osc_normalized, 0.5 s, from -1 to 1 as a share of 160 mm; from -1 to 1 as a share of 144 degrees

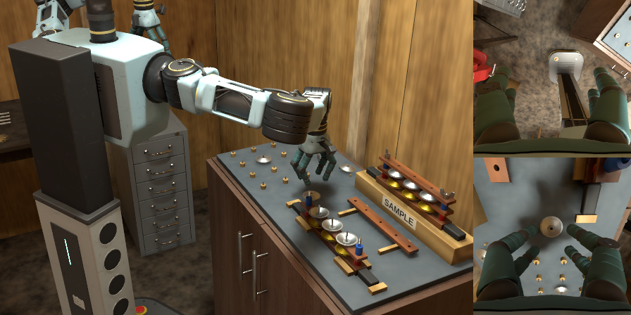R 347 -430 87, -1 -1 -100, -87 50 1, 40, tips 18 -28 131, 19 28 131, -19 27 131, -19 -28 131. L 363 172 332, 0 0 -100, 0 -100 0, 112, tips 19 66 131, 19 -66 131, -19 -66 131, -19 66 131. Base. Camera -776 -1010 831, 70 53 -48, 59 -81 -2

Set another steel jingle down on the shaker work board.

[0.006, 0.005, -0.063, 0.000, 0.000, 0.000, 0.29, 0.000, 0.000, 0.000, 0.000, 0.000, 0.000, 0.000, 0.000, 0.000, 0.000, 0.000, 0.000, -0.003, 0.001, 0.001, 0.000, 0.000, 0.000, -1.00, 0.000, 0.000, 0.000, 0.000, 0.000, 0.000, 0.000, 0.000, 0.000, 0.000, 0.000, 0.000, 0.000, 0.000, 0.000]
